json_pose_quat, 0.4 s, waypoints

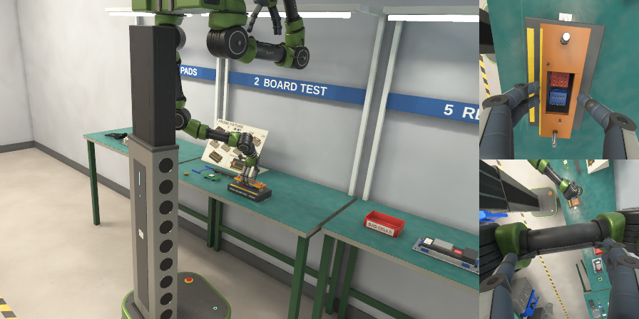R 266 -213 1619, 0 0 -100, 100 0 0, 126, tips 0 -75 146, 12 74 147, -12 74 147. L 423 -21 875, -1 0 -100, 98 21 -1, 52, tips 0 35 145, 12 -35 147, -12 -35 146. Base. Camera -719 -1320 1572, 60 73 -32, 79 -61 6
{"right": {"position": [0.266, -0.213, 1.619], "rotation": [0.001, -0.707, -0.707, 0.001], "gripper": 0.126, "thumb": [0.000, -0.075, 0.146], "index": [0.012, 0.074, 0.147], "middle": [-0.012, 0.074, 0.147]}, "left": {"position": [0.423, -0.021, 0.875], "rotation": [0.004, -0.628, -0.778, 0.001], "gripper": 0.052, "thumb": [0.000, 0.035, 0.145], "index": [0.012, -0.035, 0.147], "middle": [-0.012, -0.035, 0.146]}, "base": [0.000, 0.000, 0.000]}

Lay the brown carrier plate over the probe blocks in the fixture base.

{"left": {"position": [0.422, -0.022, 0.864], "rotation": [0.003, -0.628, -0.778, 0.001], "gripper": 0.037, "thumb": [0.000, 0.016, 0.141], "index": [0.012, -0.019, 0.144], "middle": [-0.012, -0.019, 0.143]}}
